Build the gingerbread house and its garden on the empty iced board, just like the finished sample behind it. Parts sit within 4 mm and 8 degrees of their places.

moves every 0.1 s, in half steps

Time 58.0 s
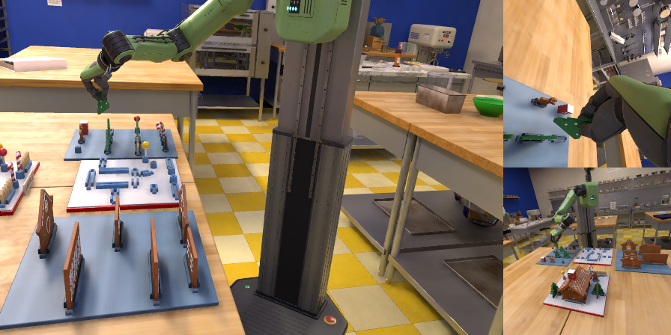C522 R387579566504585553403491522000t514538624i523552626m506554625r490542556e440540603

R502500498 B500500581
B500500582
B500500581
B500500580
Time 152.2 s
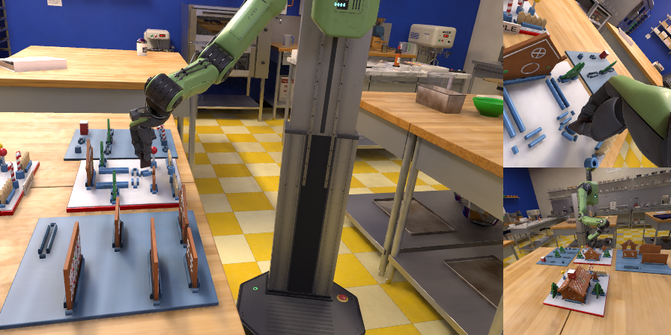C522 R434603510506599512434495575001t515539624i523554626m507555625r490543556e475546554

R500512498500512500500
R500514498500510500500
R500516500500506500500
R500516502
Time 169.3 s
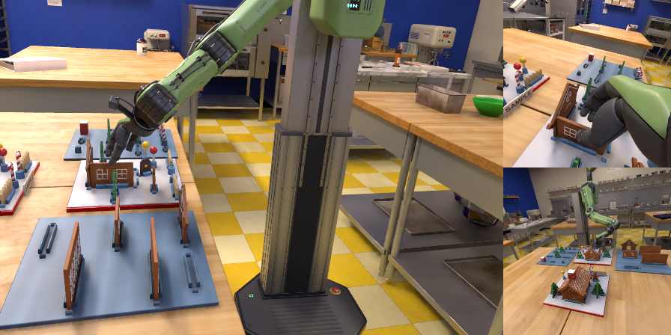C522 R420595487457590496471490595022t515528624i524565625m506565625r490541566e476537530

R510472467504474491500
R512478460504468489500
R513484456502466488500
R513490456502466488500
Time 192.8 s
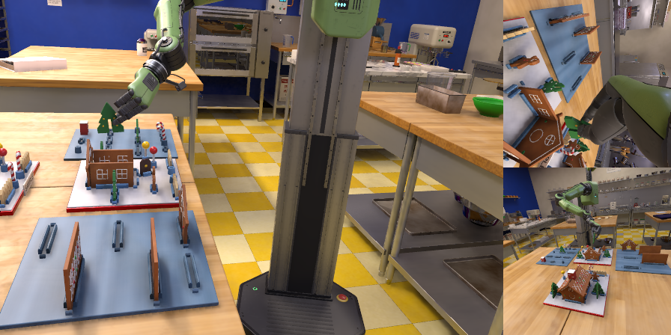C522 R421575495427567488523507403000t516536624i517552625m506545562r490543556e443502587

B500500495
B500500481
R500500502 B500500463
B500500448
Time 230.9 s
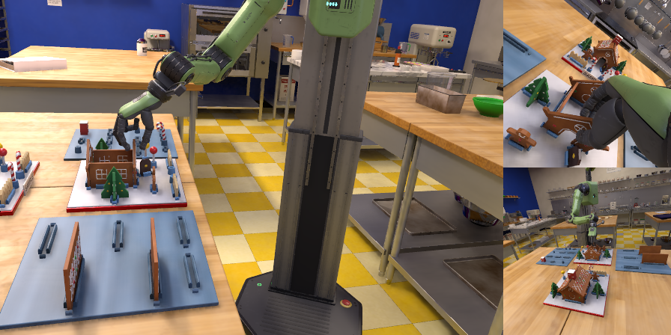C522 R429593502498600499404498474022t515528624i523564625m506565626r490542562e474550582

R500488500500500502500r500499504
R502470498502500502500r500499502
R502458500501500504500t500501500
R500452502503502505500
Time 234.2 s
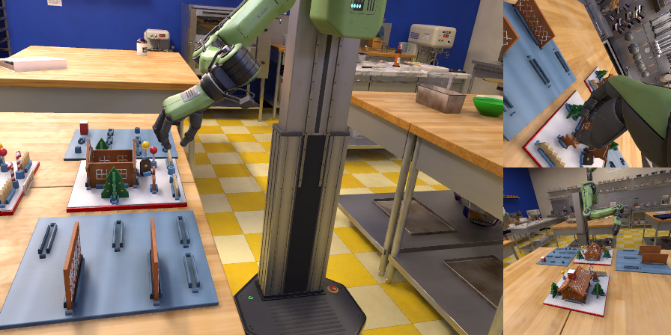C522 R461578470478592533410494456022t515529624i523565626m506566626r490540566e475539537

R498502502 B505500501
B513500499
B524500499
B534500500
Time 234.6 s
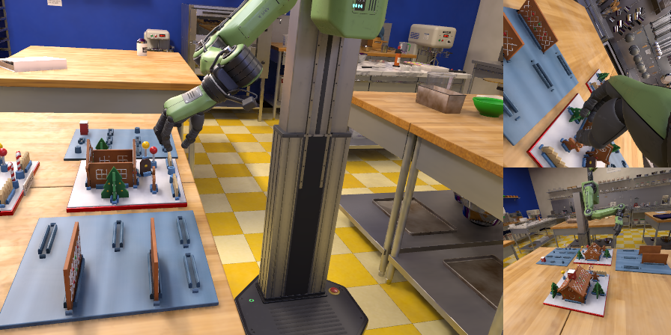C522 R462578466478592532410494456022t515529624i523565626m506566626r490540566e477539532

B543500500
B550500500
B557500500
B562500500
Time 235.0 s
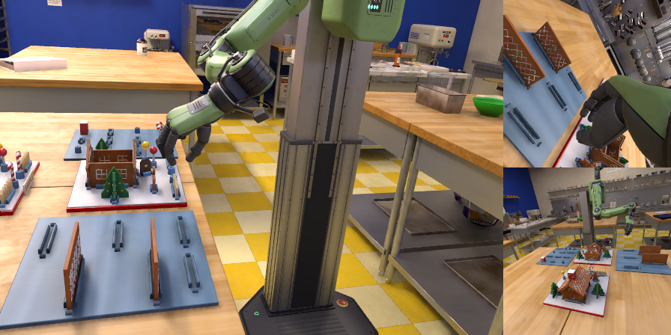C522 R468579444478592533410494456022t515529624i523565626m506566626r490540566e482539512

B565500500
B567500500
B569500500
B569500500
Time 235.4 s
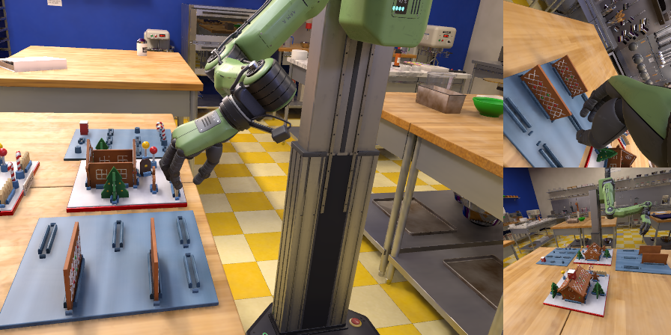C522 R475579416478592533410494456022t515529624i523565626m506566626r490540566e489539484

B567500500
B563500501
B558500501
B551500500
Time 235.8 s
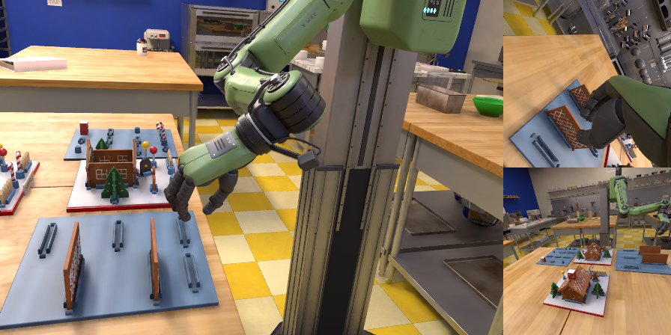C522 R482579389478592533410494456022t515529624i523565626m506566626r490540566e496539457

B544500500
B535500500
B526500500
B516500500
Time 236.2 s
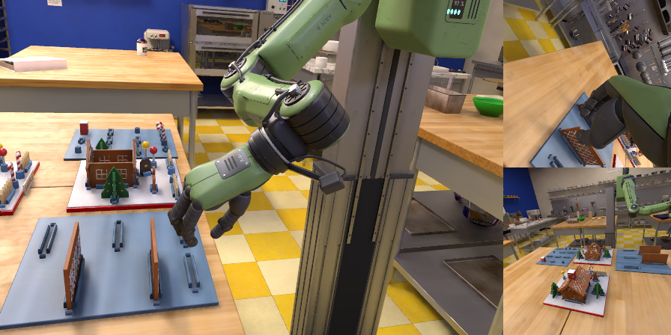C522 R486579373478592533410494456022t515529624i523565626m506566626r490540566e500539441

B507500499
B501500489
B499500471
R499498504 B500500454
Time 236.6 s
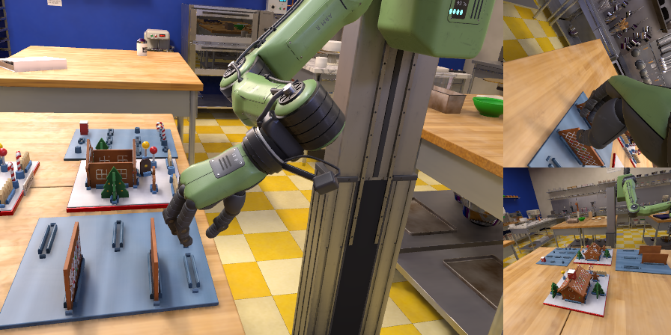C522 R482579376479592534409494459022t515529624i523565626m506566626r490540566e499539443

R498500502 B500500444
R498502500500502500500 B500500444
B500500454
R502498500 B500500472
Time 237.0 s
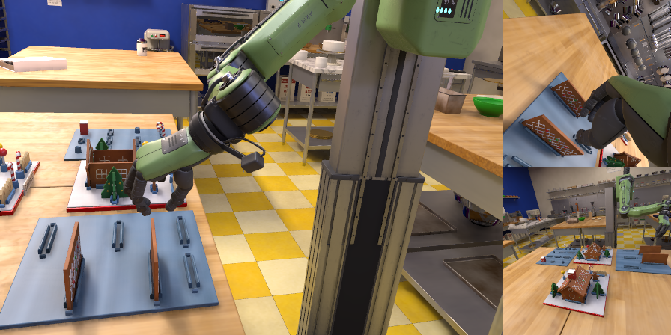C522 R465579396485592536403494475022t515529624i523565626m506566626r490540566e492539458

hold
R505498497500498500500
hold
hold
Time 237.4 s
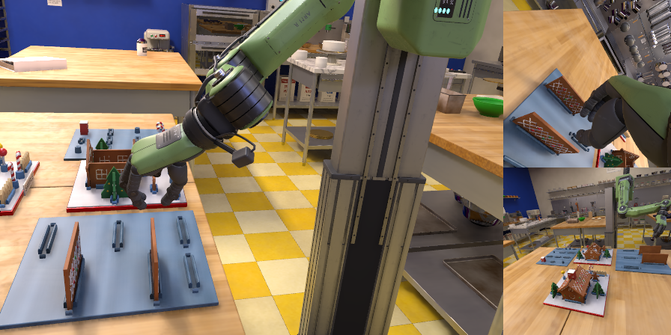C522 R464579397485592537403494476022t515529624i523565626m506566626r490540566e491539460

hold
hold
R500516502500500498500
R500538502499500496500
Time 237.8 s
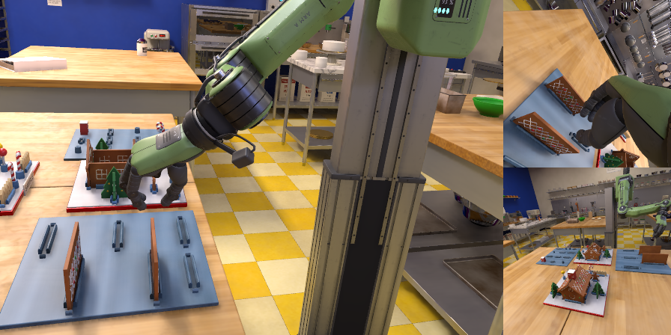C522 R464580398485592537403494476022t515529624i523565626m506566626r490540566e492540460

R499560506499500494500
R496574509497498493500
R495572513497498493500
R495562513497500495500
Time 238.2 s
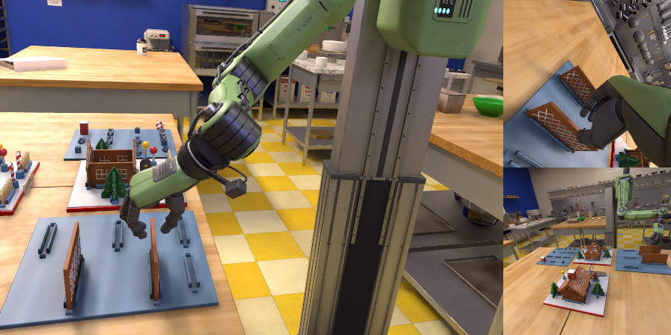C522 R463594399490593535403499475022t515529624i523565626m506566626r490540566e495543463

R496542511
R498530510498500498500
R501516506
hold
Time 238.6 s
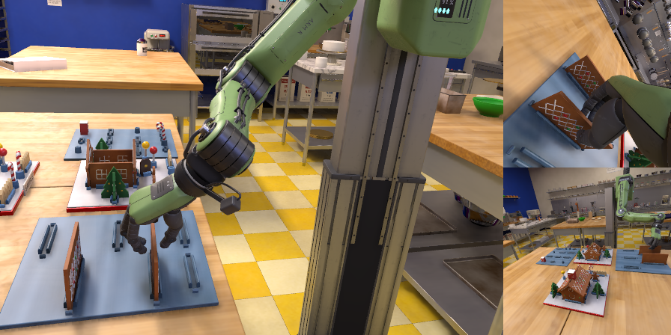C522 R463601401491593535403500475022t515529624i523565626m506566626r490540566e496545465

hold
Rt500503500i500495500m501495500
Rt500504500m501494500
Ri500494500m500494500
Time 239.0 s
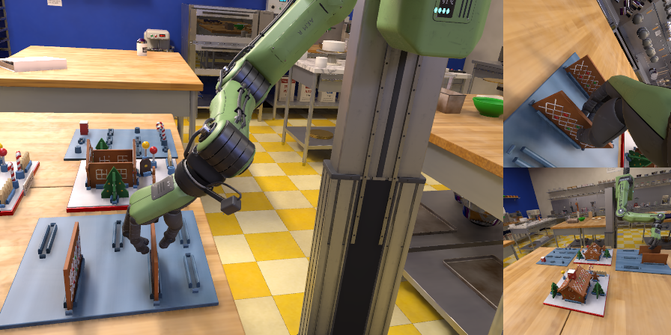C522 R463601401491593534403500475014t515531624i523561626m507561626r490540566e496545465

Rt500504500i500494499m500494499
Ri500494500m500494500
Rt500504500i500495500m500494500
Rt500504500i500495500m500495500
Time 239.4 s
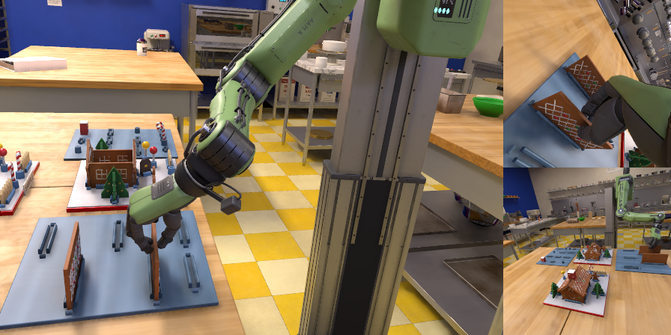C522 R463601401491593534403500475004t515535624i523555626m506554626r490540566e496545465

Rt500504500i500495499m500496499
Rt500506498i500497499m500497498
Rt501514495i499494497m499494496r500500497
R500498500t502520492i498492496m499491495
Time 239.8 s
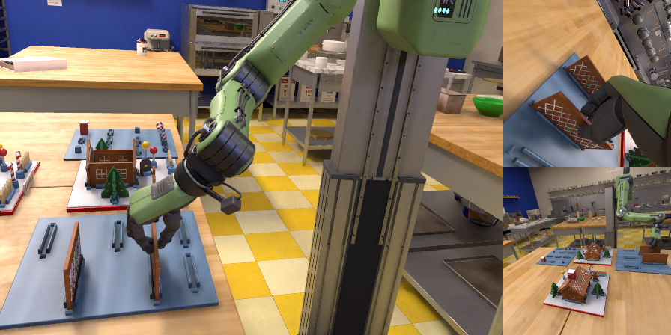C522 R463601401491593534403500475001t515536624i524553625m506553625r490540564e496545465

R500488498500500502500r500500497
R502474498i497490496m499490495r500500497
R505466493504496503500
R507464487508492500500r500500497
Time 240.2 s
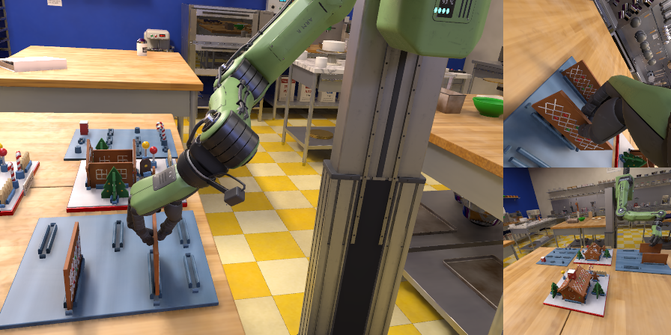C522 R463596400489593536404499473001t515537624i524553625m507553625r490540561e495544465

R507468473513484496500
R508476461516476491500r500501497
R509484455519472487500
R511486453521472488500
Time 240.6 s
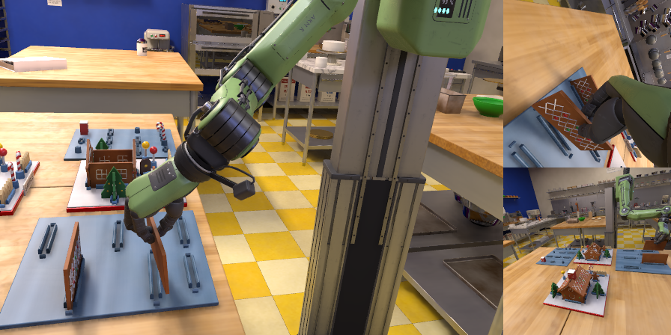C522 R465591393488588545410510458001t515537624i523553625m507553625r490541558e497544457

R511488455519470487500r500501498
R513488456519468487500
R515490456517468487500
R515490456517468487500r500501499
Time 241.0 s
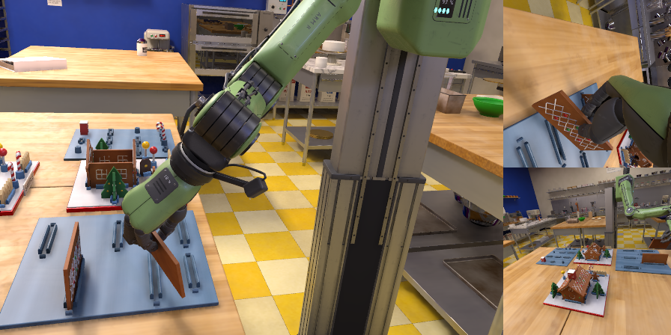C522 R467588383485583554424525440001t515537624i523553625m507553625r490542556e501543447

R517492456515468487500
R516490458514468489500
R518490459512466490500
R520490461512464490500
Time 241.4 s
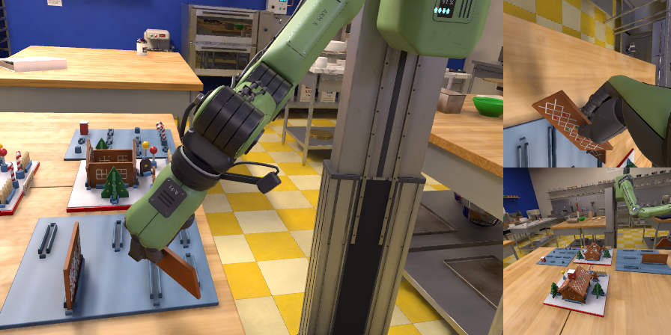C522 R470586375478578558443538427001t515537624i523553625m507553625r490543555e505542438

R522490461512464490500
R524490462512464490500
R525490464512464492500
R525490464509464494500
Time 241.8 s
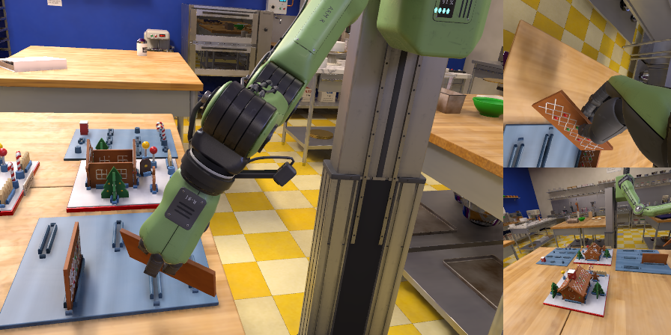C522 R475584367467575558467548419001t515537624i523553625m507553625r490543555e509541430

R525488466509464494500
R527490467509464494500
R527490469509464494500
R529490469509464496500
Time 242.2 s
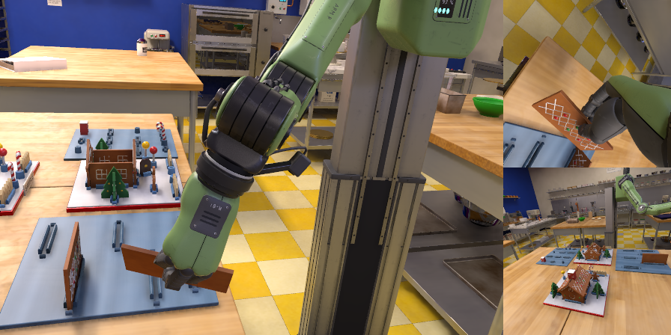C522 R480582359455572553491555417001t515537624i523553625m507553625r490543555e514539425

R528488471509464496500
R528488471511462496500
R530490473511462496500
R529490475509464498500
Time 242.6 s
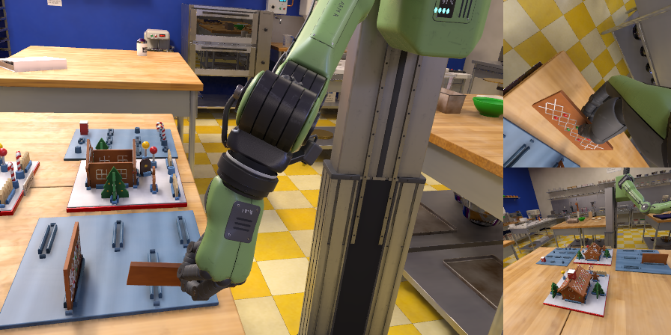C522 R485580353443570544516561423001t515537624i523553625m507553625r490543555e518538420

R529490477509464498500
R527488477508464500500
R529490479508462500500
R528490481508462500500
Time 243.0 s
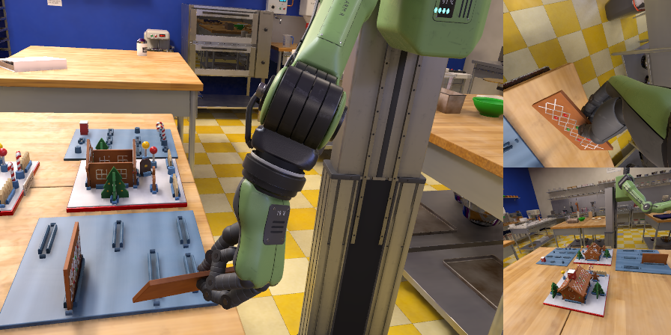C522 R491578348433568531536566434001t515537624i523553625m507553625r490543555e522537417

R528488481508464500500
R528490481508464502500
R526490483508462502500
R525490485508462502500
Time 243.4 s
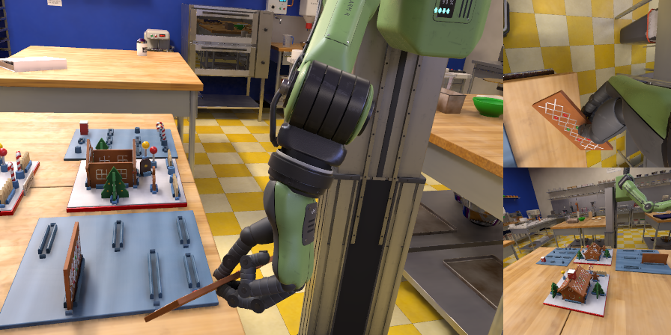C522 R496575343426566515552570451001t515537624i523553625m507553625r490543555e526537415

R525488487507462504500t502519493m499491496
R525490489506462503500
R524490490506464503500
R522490490505464505500
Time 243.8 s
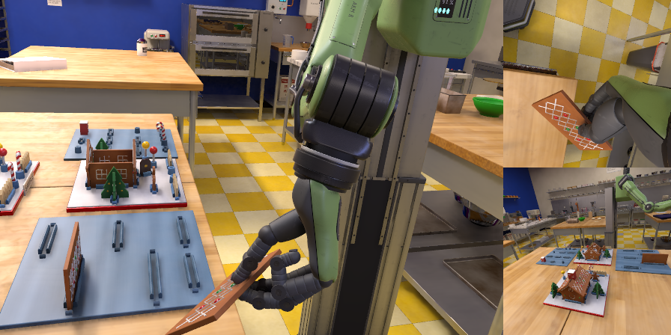C522 R501573340423563497561573470001t515537624i523553625m507553625r490543555e529538415

R518490491505464505500
R518492491505466505500
R516494493503474505500
R509496496504482503500
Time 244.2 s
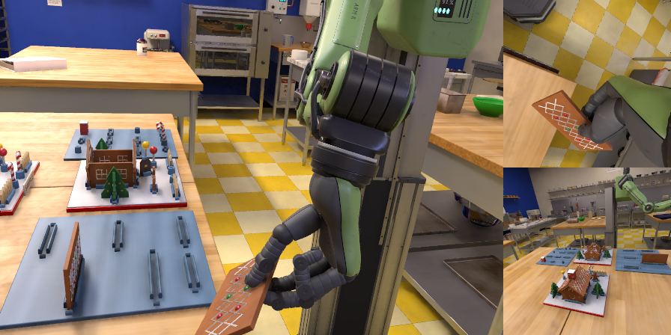C522 R505572337423561481564576486001t515537624i523553625m507553625r490543555e531539415

R504496499502490502500
hold
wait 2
B500500498
B500500492
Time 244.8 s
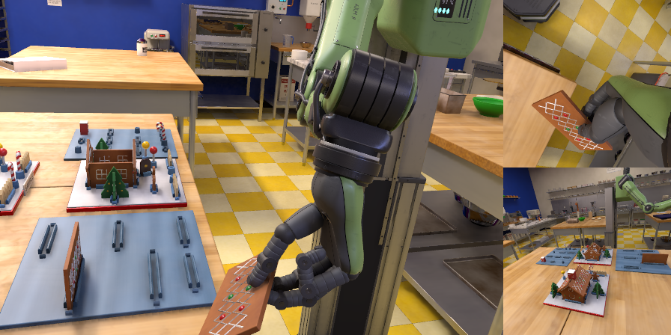C522 R505571337423561479564576489001t515537624i523553625m507553625r490543555e531539415

B500500482
B500500472
R495500503 B500500463
B500500455
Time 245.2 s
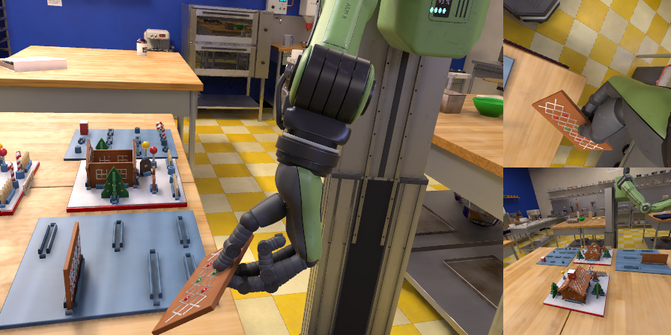C522 R493571344422561485562576484001t515537624i523553625m507553625r490543555e525539420

B500500448
B500500441
B500500435
B500500429
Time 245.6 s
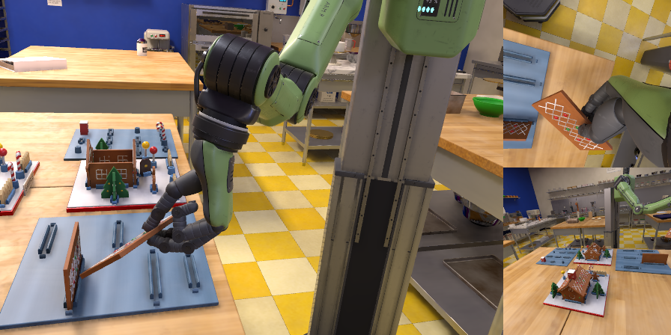C522 R469571364420561499559577473001t515537624i523553625m507553625r490543555e514539433

B500500425
R500498502500502500500 B500500421
R500498502 B500500419
B500500418
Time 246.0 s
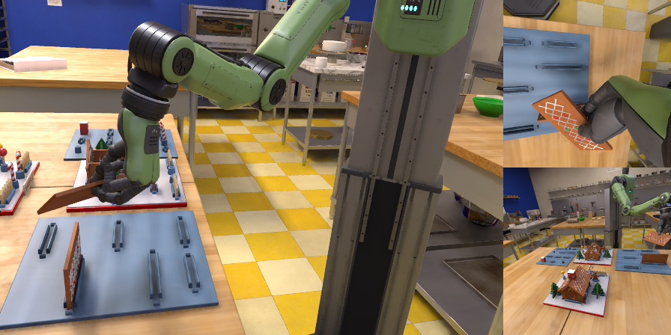C522 R442571396423561518551576460001t515537624i523553625m507553625r490543555e502539453

B500500418
B500500419
B500500421
B500500424
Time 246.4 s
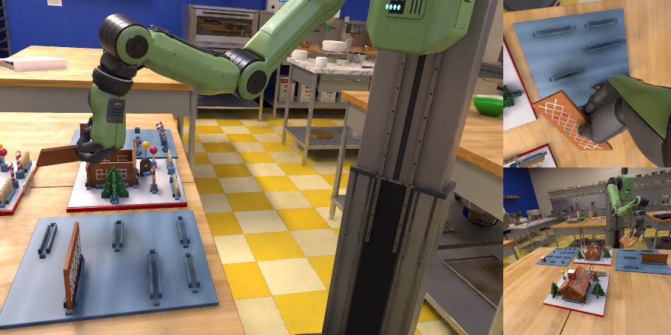C522 R423571436429561536539576449001t515537624i523553625m507553625r490543555e495539476

B500500428
B500500433
B500500439
B500500446
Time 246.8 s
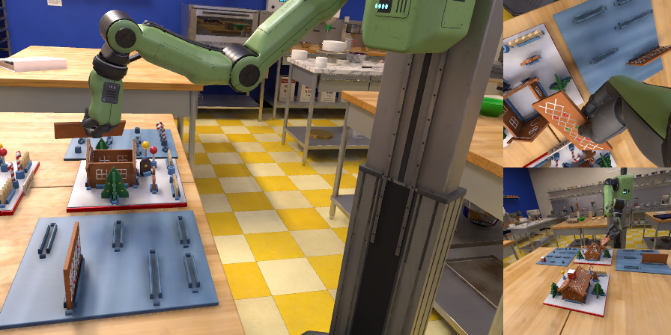C522 R415571471438561550528576442001t515537624i523553625m507553625r490543555e494539496

B500500454
B500500463
R500500498 B500500471
B500500480
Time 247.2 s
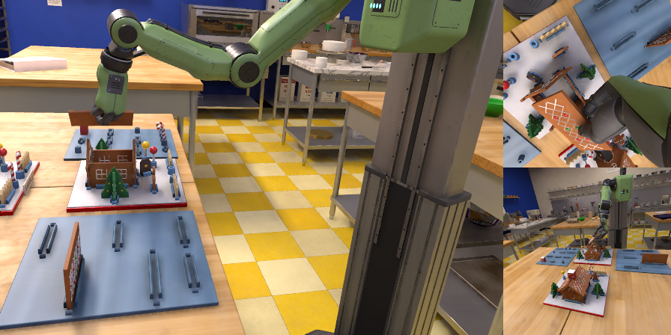C522 R414571492444561557521576439001t515537624i523553625m507553625r490543555e495539508

B500500490
R501498496500498500500
hold
hold
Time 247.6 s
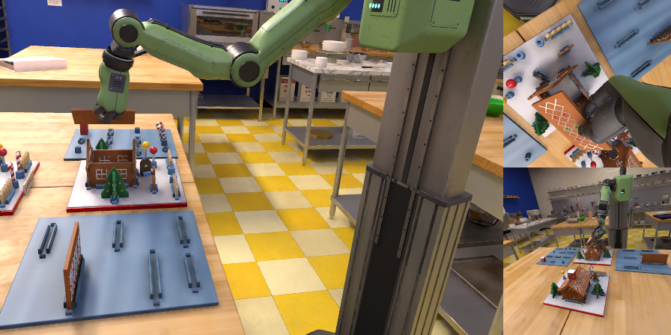C522 R414571495445561557521576439001t515537624i523553625m507553625r490543555e495539509

hold
hold
R502514509
R503530517502502500500
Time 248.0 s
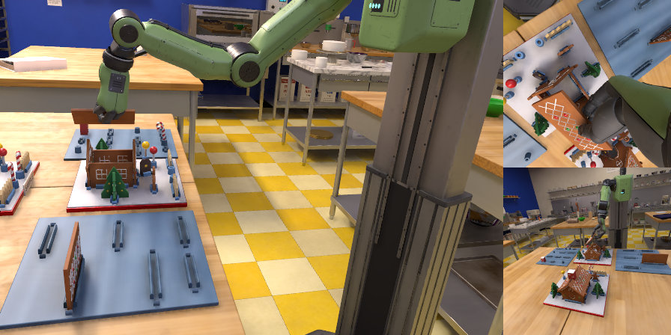C522 R414572495445561557520576439001t515537624i523553625m507553625r490543555e496540510

R505550527504504501500
R506562534504504501500
R506560530504504499500
R506548522
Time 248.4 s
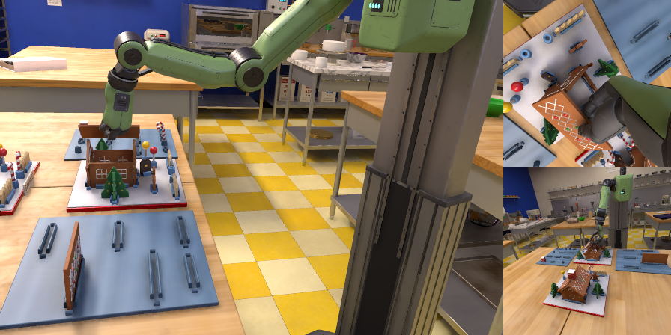C522 R415584502447559560519578440001t515537624i523553625m507553625r490543555e498543514

R505532507500502500500
R505522497
R504516491498500500500
R504514493
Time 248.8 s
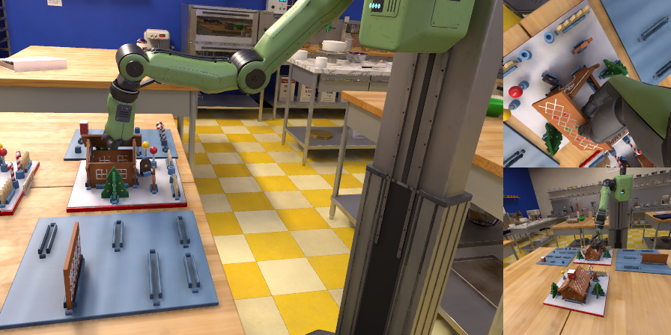C522 R416590502448560561518578440001t515537624i523553625m507553625r490543555e499544514

R501508496
hold
R500500498
hold
Rt501515495i499493498m499493497
Rt500505498i500498499m500498499
Rt500499500i500501500m500501500
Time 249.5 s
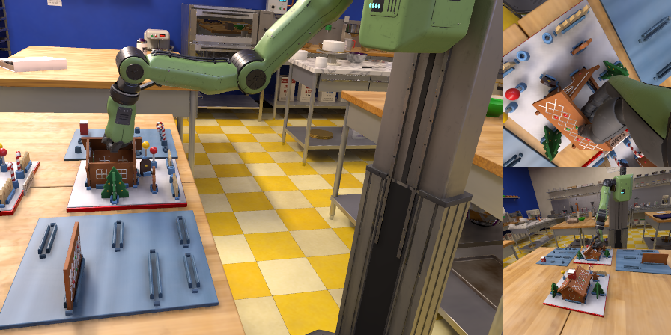C522 R416591502448560560519577439001t515536624i524553626m506553626r490543555e500544513

Rt500498500i500502500m500502500
Rt500497500i500503500m500504500
Rt500497500i500505500m500505500
Rt500492500i500510500m500511500r500498505
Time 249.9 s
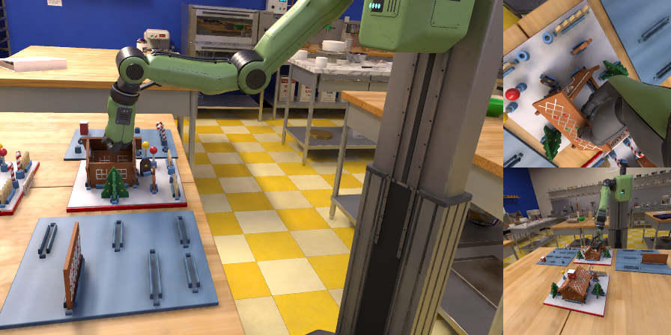C522 R416591502448560560519577439009t515533624i524556625m507557626r490543555e500544513

Rt500495500r500499506
Rt500497500r500500507
Rr500499506
R502498498
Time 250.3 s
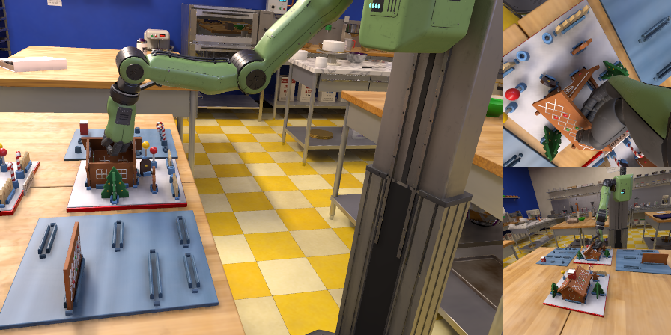C522 R416591502448560560519577439022t515528624i524565625m507565626r490542563e500544513

R510490490498500500500r500499503
R518478481
R518466481498504500500
R514456489496508501500
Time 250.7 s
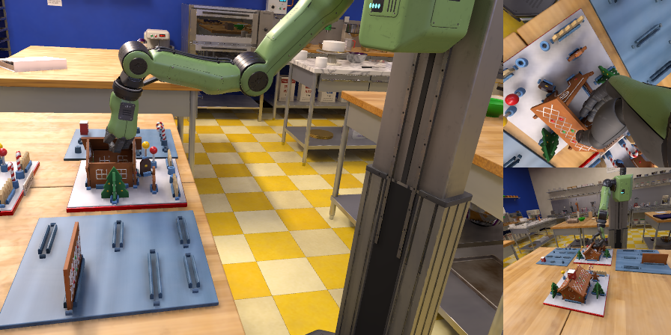C522 R419587499448561560518576438022t515528624i524565625m507566626r490541566e501545513

R507442504498518502500
R502436519498526502500
R497446526497532504500
R499464528495534503500
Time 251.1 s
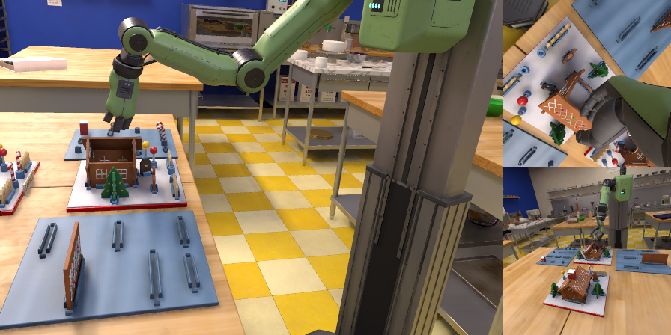C522 R420575501458562566506575434022t515528624i524565625m507566626r490541566e498543514

R498480530495536503500
R498490532495538505500
R498496532495538505500
R497500534497536506500
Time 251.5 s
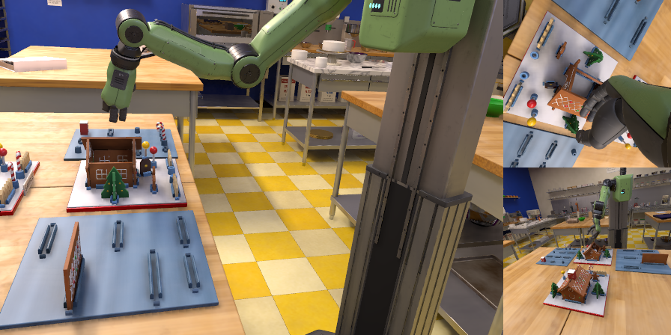C522 R421572508476563574484572433022t515528624i524565625m507566626r490541566e496541517

R498502532497536506500
R498502532497536506500
R498500532496536507500
R498502532496536507500
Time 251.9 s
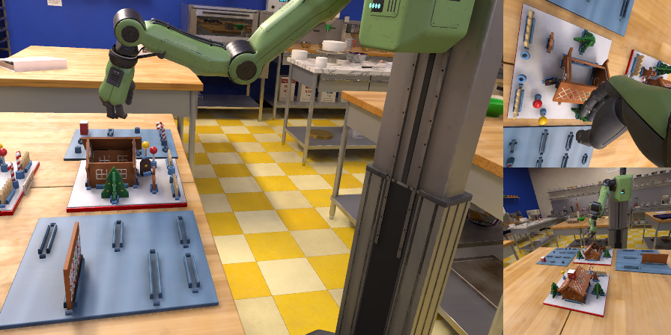C522 R421572515493564576464569438022t515528624i524565625m507566626r490541566e494539521

R497502534496536509500
R497500534496536509500
R499502535496536509500
R500502533496536509500
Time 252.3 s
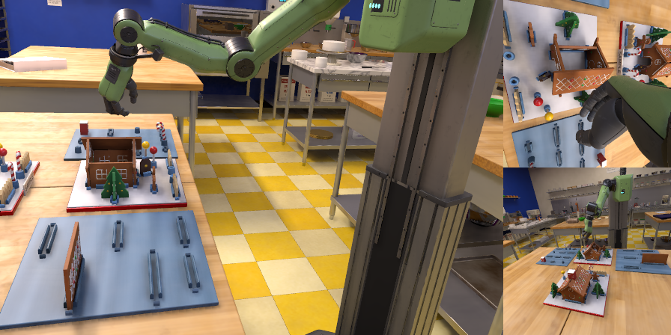C522 R421573523509566574443565449022t515528624i524565625m507566626r490541566e493538525

R499502535498536510500
R497500534498536512500
R499500535498536512500
R499500535498536512500
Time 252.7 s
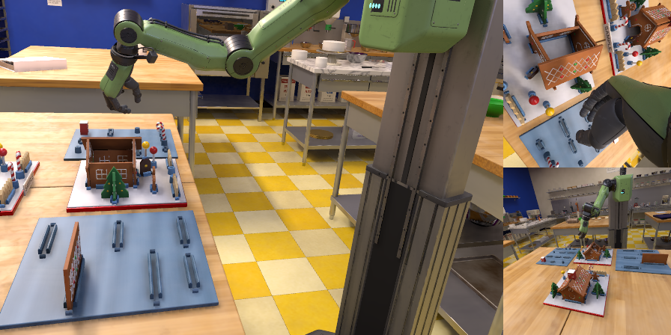C522 R421573530523569568426559466022t515528624i524565625m507566626r490541566e493537530

R499502535498534512500
R499502535500534512500
R501500535499534514500
R501500535499536514500
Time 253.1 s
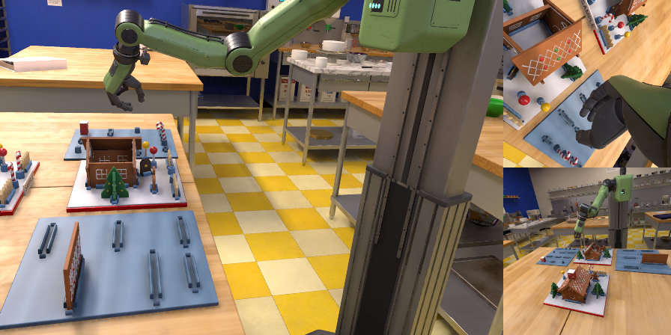C522 R421573537534573560415551486022t515528624i524565625m507566626r490541566e493536535

R501500537499536514500
R501500535499534514500
R501500535499532514500
R501500535499534516500
